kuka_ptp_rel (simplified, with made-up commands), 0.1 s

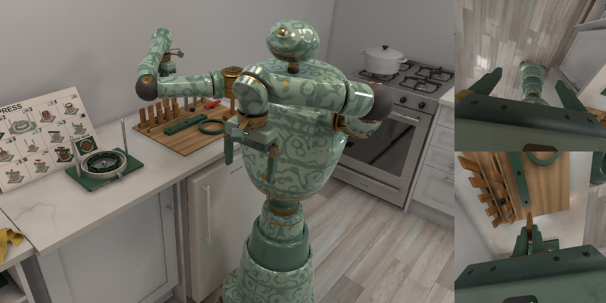R joints 91 36 71 115 28 142 -23, 60 -603 256, 0 -1 -100, 9 100 -1, 9. L joints 130 23 -107 73 163 -121 90, 505 144 379, 0 0 -100, 0 -100 0, 110. Torso joints 395. Base. Camera 1154 562 894, -68 -51 -52, -61 79 2

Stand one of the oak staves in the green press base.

R: PTP_REL {A1 -0.58, A2 -4.16, A3 -0.02, A4 0.86, A5 -0.14, A6 0.47, A7 3.07}
R: GRIP(0.0)
L: PTP_REL {A1 -0.12, A2 -0.01, A3 0.01, A4 0.01, A5 -0.12, A6 0.09, A7 -0.04}
